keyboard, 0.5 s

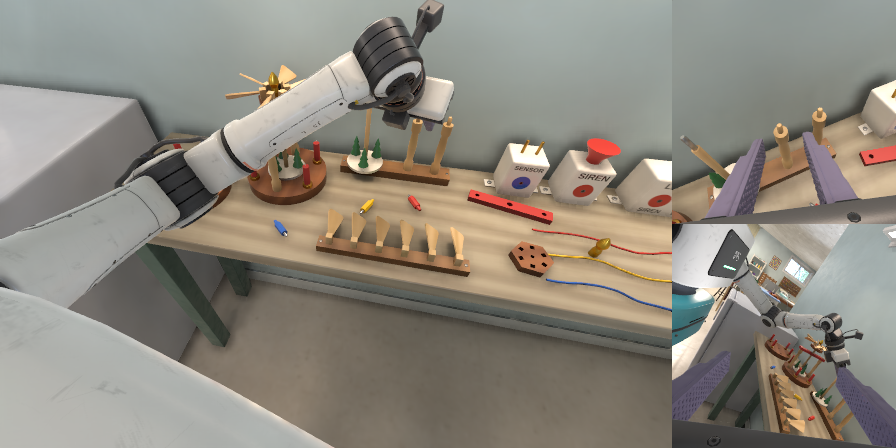R 360 202 40, -87 7 48, 41 -43 80, 128. L 150 301 527, 36 66 66, 88 -1 -47, 46. Base. Head 24 49. Camera 466, 0 75 66, 100 0 0

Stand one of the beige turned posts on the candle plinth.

L> d14 f34 w34 k1 q3 j1
